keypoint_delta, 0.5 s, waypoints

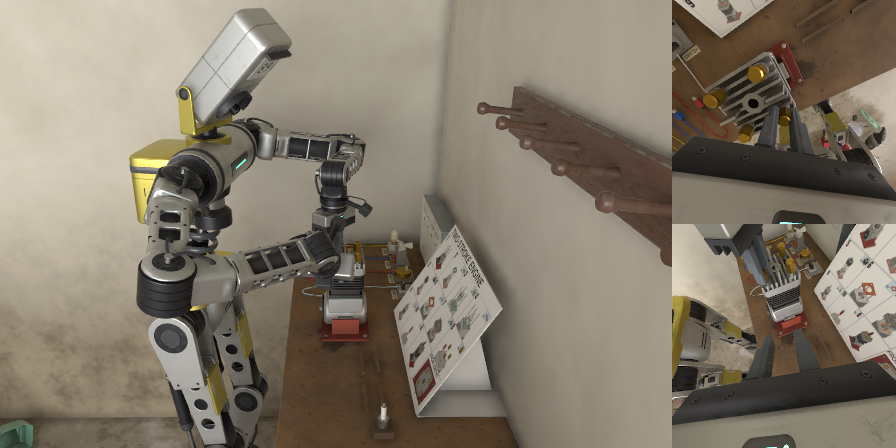R -4 580 1097, 12 64 76, 99 0 -16, 28. L -2 607 1270, 0 100 0, -64 0 -77, 16. Base. Camera 830, 0 38 92, 100 -1 0

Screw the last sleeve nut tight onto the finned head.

R500500500 L502500501502500533495500468 B500500500
